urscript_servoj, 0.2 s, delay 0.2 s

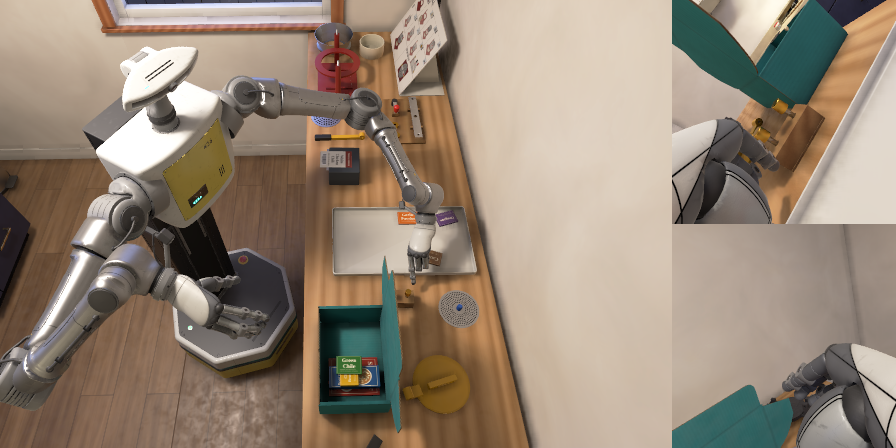R joints 24 80 22 132 -104 74 -88, 492 -271 1333, 44 65 -62, 87 -47 14, 104, tips 9 -10 133, 25 112 135, 7 113 135, -11 113 131. L joints 52 53 -60 83 111 -38 -71, 719 215 895, 31 -17 -93, -12 97 -22, 74, tips 9 11 133, 16 -112 134, 7 -47 80, -11 -43 71. Torso joints 795. Base. Camera 841 -523 2194, -28 48 -83, 87 50 0
servoj([0.4136, 1.3882, 0.3826, 2.3003, -1.8142, 1.2959, -1.5289]) # right
rq_move(0) # right
set_thumb([0.009, -0.010, 0.133]) # right
set_index([0.025, 0.112, 0.135]) # right
set_middle([0.007, 0.113, 0.135]) # right
set_ring([-0.011, 0.113, 0.131]) # right
servoj([0.9074, 0.9308, -1.0479, 1.4488, 1.9395, -0.6659, -1.2347]) # left
rq_move(72) # left
set_thumb([0.009, 0.011, 0.133]) # left
set_index([0.016, -0.112, 0.134]) # left
set_middle([0.007, -0.047, 0.080]) # left
set_ring([-0.011, -0.043, 0.071]) # left
set_torso([0.795])
set_base([0.000, 0.000, 0.0000])

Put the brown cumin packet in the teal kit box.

servoj([0.4192, 1.3903, 0.3765, 2.2976, -1.8144, 1.2955, -1.5281]) # right
servoj([0.8884, 0.9668, -1.0690, 1.5290, 1.9279, -0.6210, -1.1947]) # left
rq_move(78) # left
set_thumb([0.009, 0.009, 0.133]) # left
set_index([0.016, -0.113, 0.134]) # left
set_torso([0.794])
set_base([0.000, 0.000, 0.0002])
